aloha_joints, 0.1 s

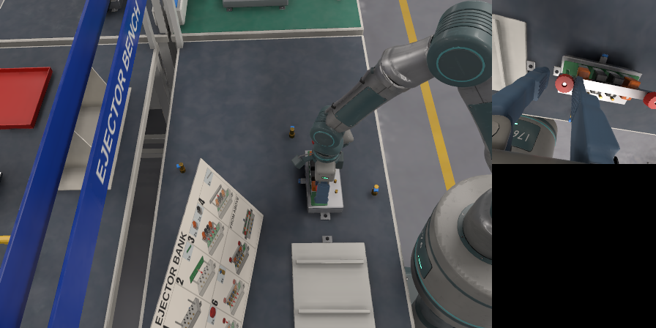R joints 15 28 125 1 27 160, 451 -110 109, 0 1 -100, 8 -100 0, 42. Torso joints 269. Base. Camera 469 581 1227, 15 -54 -83, -98 -18 -6
[0.260, 0.494, 2.177, 0.013, 0.467, 2.790, 0.46, 0.269, 0.000, 0.000, 0.000]

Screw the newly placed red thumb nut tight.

[0.261, 0.501, 2.162, 0.023, 0.470, 2.449, 0.46, 0.269, 0.000, 0.000, 0.000]
